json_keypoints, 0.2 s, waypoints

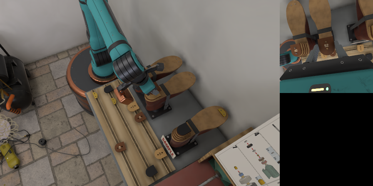R 665 -39 1004, 8 45 -89, 98 -17 0, 52. Camera 982 -348 1707, -40 31 -86, 61 79 0
{"arm": {"points": [655.2, -93.4, 1111.1, 629.7, -33.0, 1004.4, 700.6, -45.4, 1004.6]}}

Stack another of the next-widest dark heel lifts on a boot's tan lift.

{"arm": {"points": [652.4, -91.2, 1104.6, 627.7, -30.8, 998.1, 696.1, -42.7, 998.1]}}
